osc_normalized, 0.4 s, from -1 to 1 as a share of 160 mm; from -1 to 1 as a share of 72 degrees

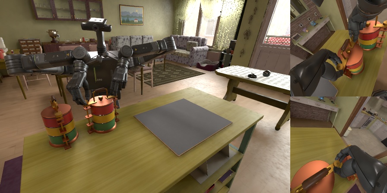R 507 -129 184, 12 17 -98, 83 -56 0, 19, tips 15 30 124, 24 64 125, 6 63 125, -10 43 56, -22 42 51. L 447 18 184, -7 -19 -98, -95 33 0, 18, tips 15 -31 124, 23 -64 125, 5 -64 125, -11 -42 56, -22 -42 51. Base. Camera 1186 -70 508, -85 30 -43, 33 94 1

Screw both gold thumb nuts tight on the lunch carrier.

[0.001, 0.002, 0.000, 0.000, 0.002, 0.041, 0.61, -0.007, -0.106, 0.031, 0.011, 0.054, 0.015, 0.002, 0.054, 0.023, 0.000, 0.000, 0.000, 0.000, 0.000, 0.000, 0.005, 0.003, 0.000, 0.001, 0.000, 0.034, 0.63, -0.009, 0.142, 0.051, 0.010, -0.079, 0.023, 0.001, -0.075, 0.031, 0.000, 0.000, 0.000, 0.000, 0.000, 0.000, 0.000, 0.000, 0.000]
